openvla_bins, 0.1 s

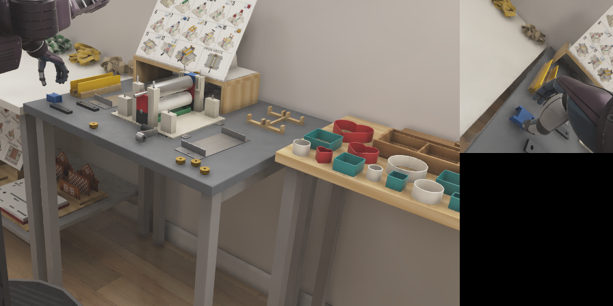R -584 -236 1714, -9 91 40, 60 -27 75, 40, tips 13 13 104, 18 65 105, 4 65 105, -11 65 102, -23 67 92. Base. Camera 1415, 8 -91 -40

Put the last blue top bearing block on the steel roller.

128 129 128 128 128 128 125 128 128 128 128 128 128 128 128 128 128 128 128 128 128 128 128 128 128
